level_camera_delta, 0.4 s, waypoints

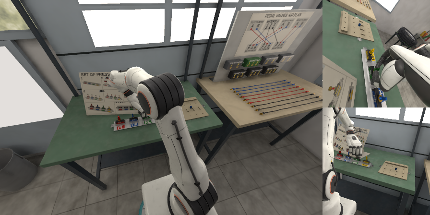R -101 581 524, 0 100 1, 94 0 -35, 0, tips 24 52 153, 26 81 156, 9 64 89, -15 61 79, -31 59 72. Base. Camera 1492, 0 70 72, 100 0 0

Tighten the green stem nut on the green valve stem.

R500498500500500500502t500498500i500501500m500500500r500500500l501500500 B500500500
